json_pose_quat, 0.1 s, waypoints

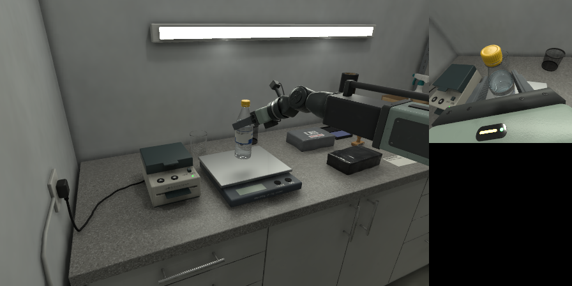R 230 -835 210, 32 -80 -50, -93 -38 0, 60. Camera 672 -39 531, -35 -85 -40, -92 38 0
{"arm": {"position": [0.230, -0.835, 0.210], "rotation": [0.280, 0.719, -0.483, 0.413], "gripper": 0.060}}

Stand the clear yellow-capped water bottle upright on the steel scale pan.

{"arm": {"position": [0.230, -0.835, 0.211], "gripper": 0.050}}
